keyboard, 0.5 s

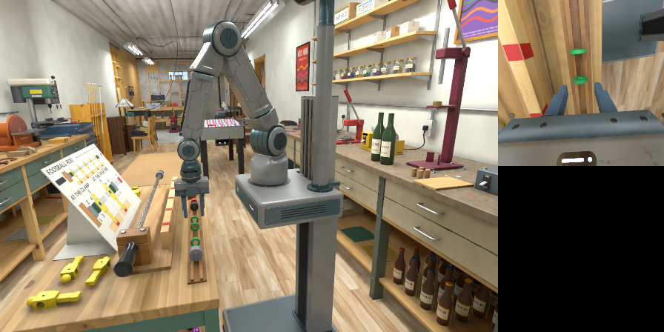R -199 390 890, 0 100 0, 98 0 20, 45. Base. Camera 457, -1 25 97, 100 3 0

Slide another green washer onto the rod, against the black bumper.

> a1 f17 w1
